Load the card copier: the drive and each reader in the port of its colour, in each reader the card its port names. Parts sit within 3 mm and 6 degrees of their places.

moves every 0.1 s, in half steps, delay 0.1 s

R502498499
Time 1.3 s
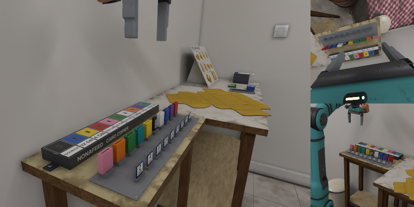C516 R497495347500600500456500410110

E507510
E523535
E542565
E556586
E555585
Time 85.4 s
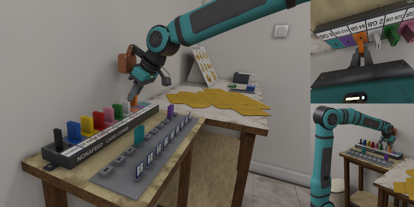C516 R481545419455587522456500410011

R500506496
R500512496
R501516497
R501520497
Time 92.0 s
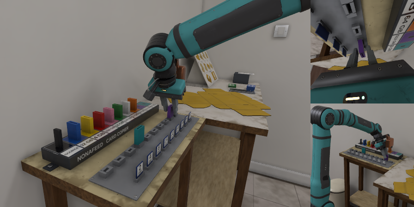C516 R517552414522587545410500543024

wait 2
R502496499
R502490499
R502478499
R500454500501494502500
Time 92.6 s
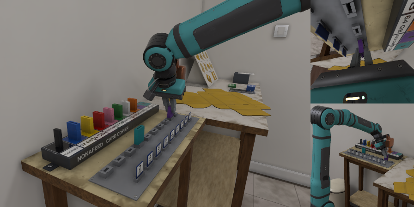C516 R517552414522587545410500543011

R500430500501486502500
R496410502500474500500
R493404503500462500500
R482418509500454500500
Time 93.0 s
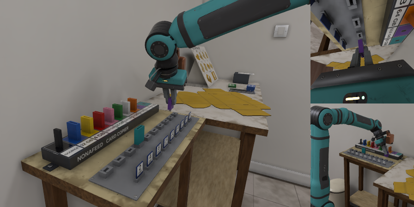C516 R517543414518587546407500537011

R473440513500448500500
R463464518502448499500
R455478521502448502500
R452488521500448502500
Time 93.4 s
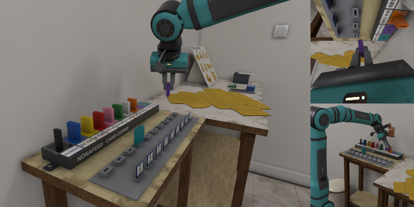C516 R513532416506587549401501510011

R451492524500448502500
R451494522500448502500
R449494522502448502500
R449496523500450502500
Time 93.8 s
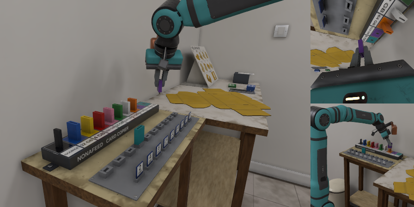C516 R505531420491587549402500481011

R448496523500450500500
R450500522500448500500
R449502522500448500500
R453502520501448503500
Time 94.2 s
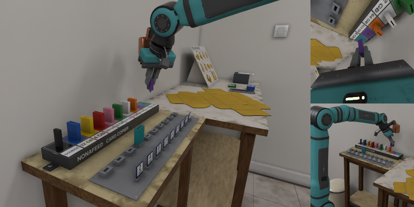C516 R496530424477587544412501453011

R455504519501448503500
R462518514500448503500
R471532512499448502500
R482552507500450500500
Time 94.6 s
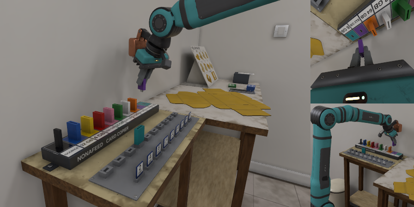C516 R488532427465587535429500429011

R491566502500452500500
R497562500500462500500
R501542497500474500500
R501518497
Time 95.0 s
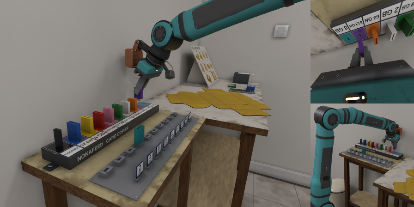C516 R486542428457587524451500413011

R501506497500494500500
hold
hold
hold
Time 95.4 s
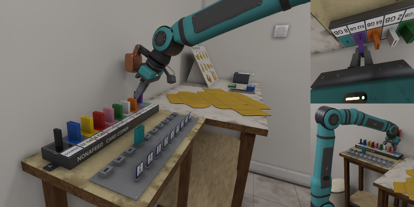C516 R486545428455587521457500410011

R502502499
R502506499
R502512499
R502514499
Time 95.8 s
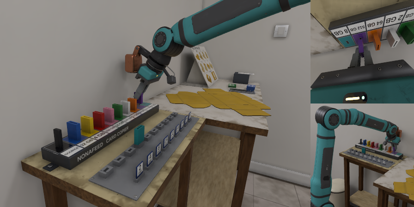C516 R486545428455587521457500410011

R502520499
R502522499
R502526499
R502524499
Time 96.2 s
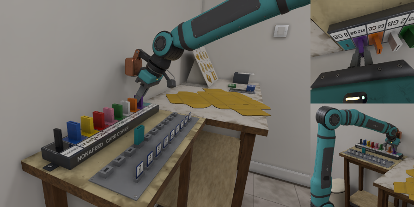C516 R486548428455587521457500410011

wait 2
R502514499
R502504499
R502498499
R502492499
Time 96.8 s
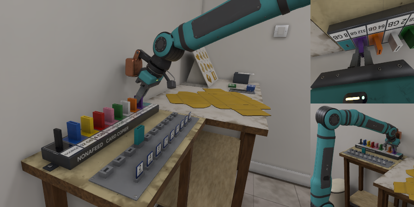C516 R486549428455586522457500410011

R502490499
hold
hold
R502490499498500501514
hold
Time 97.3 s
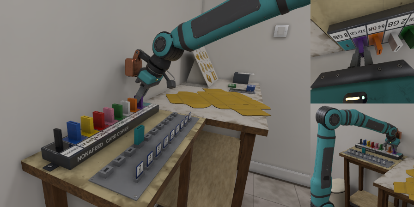C516 R486549428455587522457500410013

hold
hold
hold
R501492497
R501484497
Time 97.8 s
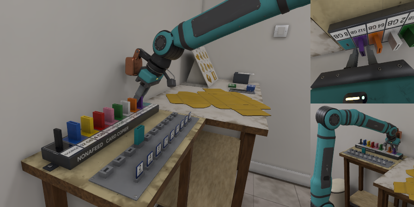C516 R486548428455587521457499410025

R501464497500502500500
R501448497502508499500
R503444492502522499500
R503452483502534499500
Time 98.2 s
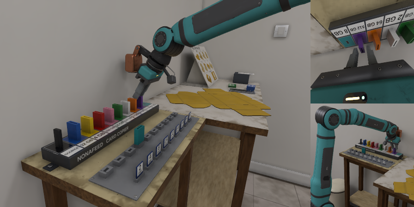C516 R486544428455587522456499410025

R506468465500546500500
R506478447500550500500
R510486430501552502500
R511488416501552502500
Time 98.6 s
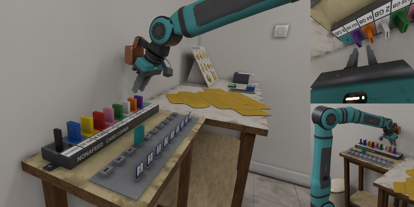C516 R486538424462587531437500423025

R512490408500552500500
R512490406500552500500
R512494406500552500500
R514496403500552500500
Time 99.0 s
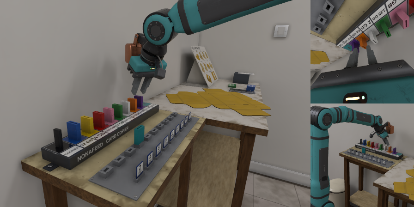C516 R488536410472587541417500445025

R513498404500552500500
R512498404500552500500
R513500404498552499500
R514502404498552499500
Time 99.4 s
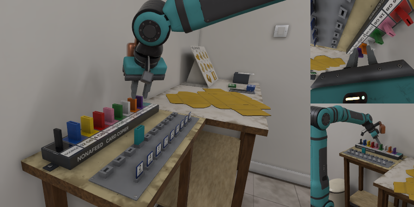C516 R490536394485586548404500471025

R513504405498552498500
R511506407498552498500
R512512411498552498500
R511518418498552500500
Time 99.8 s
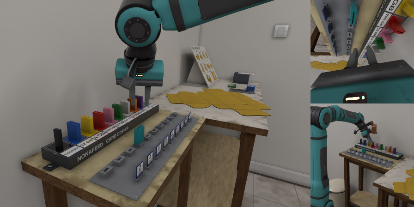C516 R492536378500586551400500501025

R511530433500552500500
R508538450500550500500
R505536470498544499500
R504526486497534499500
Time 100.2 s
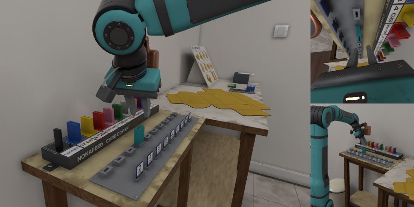C516 R493541366514586549405499530025

R502512495497520499500
hold
hold
hold
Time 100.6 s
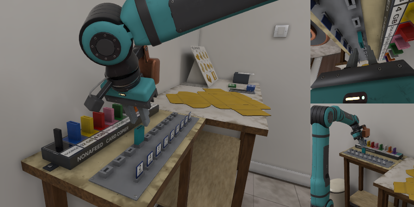C516 R493544365522586545410500544025

hold
hold
R504498503
hold
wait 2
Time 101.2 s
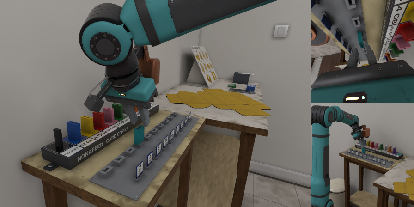C516 R493544365522586545410500544025

hold
R501506502
R501514502
R501528502
R501534502
R502536499
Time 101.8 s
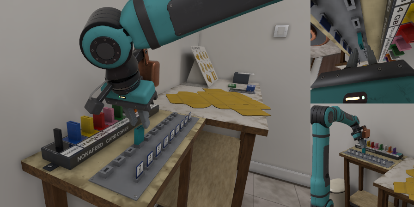C516 R493546365522586545410500544025

R502530499
R502518499
hold
hold
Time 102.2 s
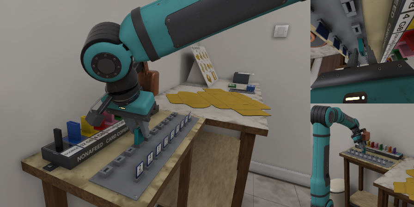C516 R493552365522586545410500544025

hold
R503498501500500500475
hold
hold
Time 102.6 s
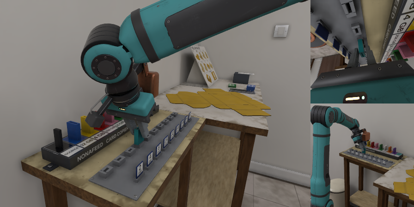C516 R493552365522586545410500544012

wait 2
R503490501
R503478501
R501454502500494500500
R501430502500486500500
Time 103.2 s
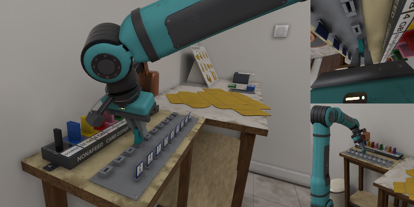C516 R493551365522586545410500544011

R500410509500472500500
R500402520501462502500
R499416544501452502500
R500438568501450502500
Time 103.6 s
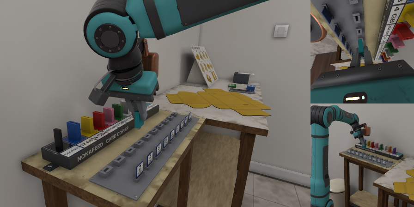C516 R493539366516587547405500532011

R500464591500448500500
R498480608500448500500
R497488617502448502500
R499492622502448502500
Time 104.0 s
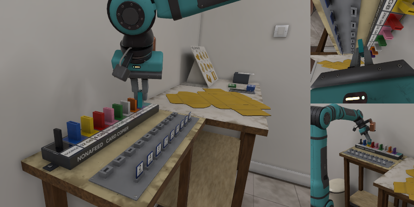C516 R492531379502587549400501504011

R500494622502448502500
R498494623502448502500
R499496624502448502500
R498498624501448502500
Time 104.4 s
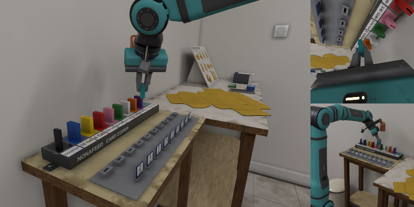C516 R492530399488587548403500474011

R498500622501448503500
R497502621502450501500
R497504616502450501500
R499508610502450501500
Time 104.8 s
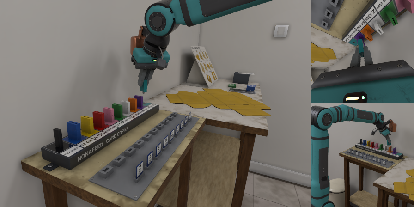C516 R491530419474587542415500447011

R500518592502448501500
R500532571502448501500
R499552544501448501500
R498566523501452502500
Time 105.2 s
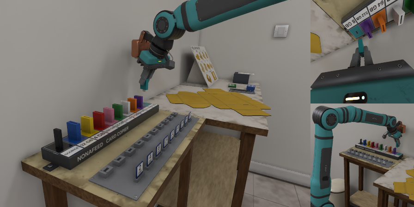C516 R491533435462587533434500425011

R500560507501462502500
R500540500500474500500
R502520499
R501506497500494500500
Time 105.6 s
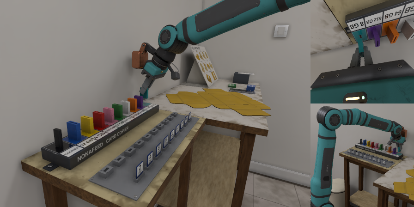C516 R490543439455586523454500411011

hold
hold
hold
hold
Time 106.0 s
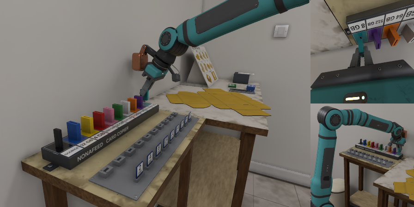C516 R490544438455586522456500410011

hold
hold
R500496496
hold
hold
R501498497
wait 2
R502502499
R502508499
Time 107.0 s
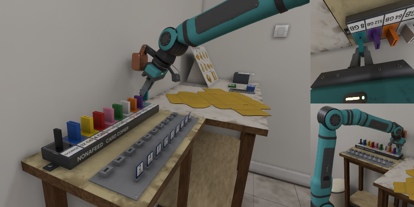C516 R490544438455586522456500410011

R502514499
R501516497
R501520497
R501522497
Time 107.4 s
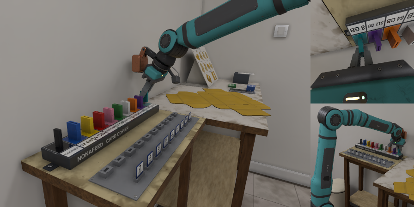C516 R490546438455586522456500410011

R502524499
R502522499
R502522499
hold
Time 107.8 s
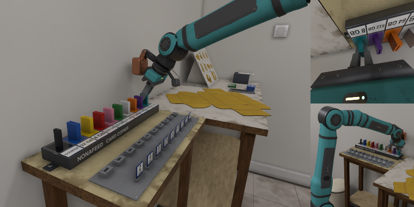C516 R490548438454586522456500410011

R502514499
R502506499
R502498499
R502492499
hold
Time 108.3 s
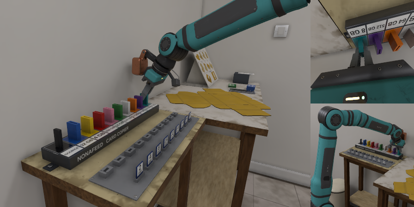C516 R490549438454586522456500410011

hold
hold
R502490499500500500510
R502490499500500500504
hold
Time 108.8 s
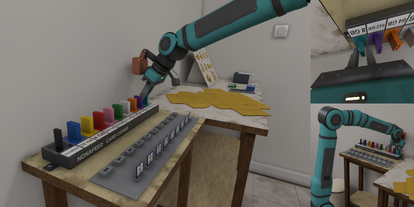C516 R490548438455586522456500410021

R501498497
R501496497
R501492497
R501476497500502500500
R501454497500504500500
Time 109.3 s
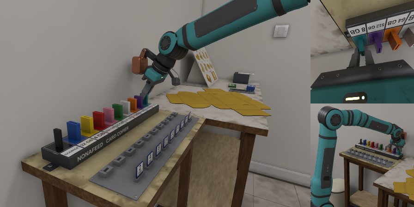C516 R490547438455586522456500410015

R502442495500514500500
R504446487500528500500
R509462475500540500500
R516476456500548500500
